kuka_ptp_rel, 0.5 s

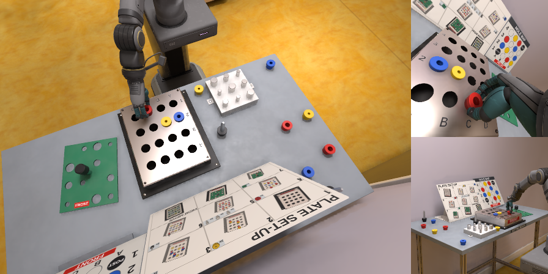R joints 20 25 -10 93 9 26 -6, 538 -242 75, 0 0 -100, 88 -47 0, 27, tips 13 19 104, 18 59 105, 4 59 105. Torso joints 493. Base. Camera 926 -187 660, -35 13 -93, 39 92 -1

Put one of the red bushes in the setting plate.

PTP_REL {A1 0.12, A2 0.26, A3 0.14, A4 0.36, A5 0.15, A6 -0.62, A7 -0.17}
GRIP(12.1)
SET_index({index_x 0.2, index_y 1.1, index_z 0.4})
